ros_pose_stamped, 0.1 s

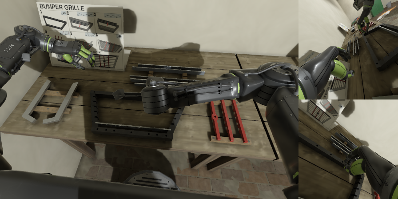R 430 34 88, 17 1 -99, 98 2 17, 3, tips 16 38 123, 23 57 124, 6 57 124, -10 40 64, -21 39 58. L 547 339 117, 6 -42 -91, -15 89 -42, 39, tips 15 -20 124, 24 -74 125, 7 -74 125, -10 -40 66, -22 -39 59. Base. Head 6 55. Camera 96 10 545, 57 6 -82, 11 -99 0
right_pose: {position: {x: 0.4301, y: 0.0341, z: 0.0878}, orientation: {x: 0.697, y: 0.712, z: 0.064, w: 0.058}}
right_gripper: {position: 0.0033}
right_thumb: {thumb_x: 0.0158, thumb_y: 0.0384, thumb_z: 0.1230}
right_index: {index_x: 0.0231, index_y: 0.0567, index_z: 0.1243}
right_middle: {middle_x: 0.0065, middle_y: 0.0567, middle_z: 0.1243}
right_ring: {ring_x: -0.0098, ring_y: 0.0402, ring_z: 0.0644}
right_little: {little_x: -0.0212, little_y: 0.0394, little_z: 0.0581}
left_pose: {position: {x: 0.5472, y: 0.3388, z: 0.1174}, orientation: {x: -0.081, y: 0.973, z: -0.215, w: 0.015}}
left_gripper: {position: 0.0389}
left_thumb: {thumb_x: 0.0151, thumb_y: -0.0199, thumb_z: 0.1244}
left_index: {index_x: 0.0239, index_y: -0.0739, index_z: 0.1253}
left_middle: {middle_x: 0.0066, middle_y: -0.0738, middle_z: 0.1252}
left_ring: {ring_x: -0.0101, ring_y: -0.0400, ring_z: 0.0663}
left_little: {little_x: -0.0216, little_y: -0.0387, little_z: 0.0593}
base: {forward: 0.0000, left: 0.0000, turn_left: 0.000}
head: {pan: 0.106, tilt: 0.961}

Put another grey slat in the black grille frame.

right_pose: {position: {x: 0.4757, y: 0.0065, z: 0.0841}, orientation: {x: 0.697, y: 0.710, z: 0.070, w: 0.071}}
right_gripper: {position: 0.0114}
right_thumb: {thumb_x: 0.0151, thumb_y: 0.0334, thumb_z: 0.1248}
right_index: {index_x: 0.0234, index_y: 0.0600, index_z: 0.1258}
right_middle: {middle_x: 0.0064, middle_y: 0.0601, middle_z: 0.1257}
right_ring: {ring_x: -0.0098, ring_y: 0.0401, ring_z: 0.0665}
right_little: {little_x: -0.0211, little_y: 0.0390, little_z: 0.0599}
left_pose: {position: {x: 0.5470, y: 0.3393, z: 0.1177}, orientation: {x: -0.081, y: 0.973, z: -0.215, w: 0.015}}
left_thumb: {thumb_x: 0.0152, thumb_y: -0.0199, thumb_z: 0.1244}
left_index: {index_x: 0.0238, index_y: -0.0737, index_z: 0.1250}
left_middle: {middle_x: 0.0068, middle_y: -0.0732, middle_z: 0.1254}
left_ring: {ring_x: -0.0102, ring_y: -0.0399, ring_z: 0.0663}
left_little: {little_x: -0.0213, little_y: -0.0387, little_z: 0.0592}
base: {forward: 0.0000, left: -0.0001, turn_left: 0.000}
